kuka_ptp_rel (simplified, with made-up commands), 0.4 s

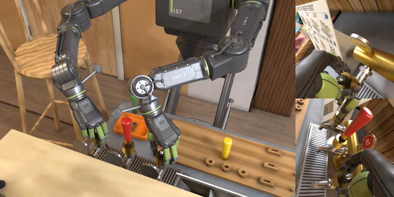R joints 80 26 -83 56 105 -57 -43, 627 -110 152, 0 0 -100, 43 90 0, 31, tips 15 25 124, 24 71 126, 6 71 125, -10 40 65, -21 39 59. L joints 82 5 -90 52 50 -99 112, 627 109 152, 0 0 -100, -42 -91 0, 30, tips 15 -25 124, 24 -70 126, 6 -70 125, -10 -40 64, -21 -39 58. Torso joints 424. Base. Camera 1284 385 985, -69 -33 -65, -42 91 -2

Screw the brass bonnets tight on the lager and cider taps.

R: PTP_REL {A1 0.43, A2 1.53, A3 -1.40, A4 3.60, A5 -2.59, A6 2.97, A7 7.28}
R: GRIP(14.0)
R: SET_thumb({thumb_x 1.9, thumb_y 14.2, thumb_z -6.6})
R: SET_index({index_x -0.7, index_y -7.3, index_z -2.4})
R: SET_middle({middle_x 0.2, middle_y -6.1, middle_z -2.7})
R: SET_ring({ring_x 0.0, ring_y 0.1, ring_z -2.2})
R: SET_little({little_x 0.2, little_y -0.7, little_z -1.5})
L: PTP_REL {A1 0.02, A2 2.41, A3 -0.06, A4 4.40, A5 -0.51, A6 1.62, A7 -1.93}
L: GRIP(14.6)
L: SET_thumb({thumb_x 0.2, thumb_y -2.9, thumb_z -1.5})
L: SET_index({index_x 0.0, index_y 3.4, index_z -1.3})
L: SET_middle({middle_x -0.1, middle_y 2.6, middle_z -1.5})
L: SET_ring({ring_x 0.1, ring_y 0.1, ring_z -3.2})
L: SET_little({little_x -0.2, little_y 0.0, little_z -3.0})
